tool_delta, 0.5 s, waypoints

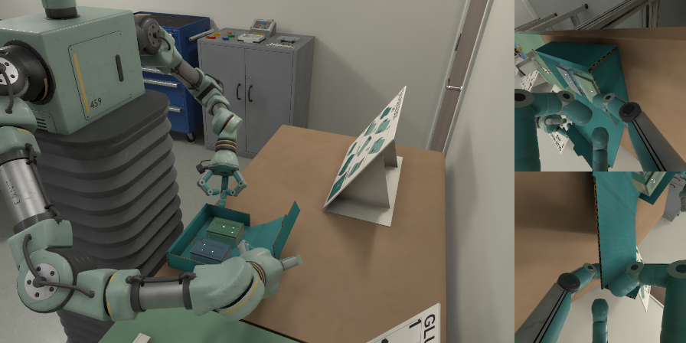R 35 599 586, 29 57 77, 20 -82 54, 11, tips 0 -1 147, 17 9 108, -17 10 109. L -94 633 849, -4 64 -77, 3 77 64, 11, tips 0 -2 145, 16 -9 108, -17 -10 108. Base. Camera 688, 0 53 85, 100 -1 0

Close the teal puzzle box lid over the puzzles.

R551535475490500499499t500503499i500500501m500500500 L501504505499500500511t500521509i500500500m500500500 B500500500
